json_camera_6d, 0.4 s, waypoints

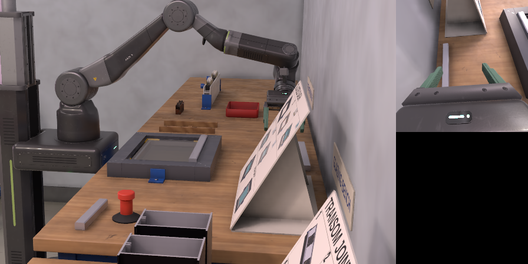R 260 -15 1817, -10 85 -52, -99 -5 11, 97. Base. Camera 495, 1 -97 -23
{"arm": {"position": [0.260, -0.015, 1.817], "rotation": [-0.068, -0.530, -0.846, -0.993, -0.046, 0.109], "gripper": 0.097}, "base": [0.000, 0.000, 0.000]}

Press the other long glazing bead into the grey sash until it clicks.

{"arm": {"position": [0.293, -0.006, 1.828], "rotation": [-0.068, -0.525, -0.848, -0.994, -0.037, 0.102], "gripper": 0.097}, "base": [0.000, 0.000, 0.000]}
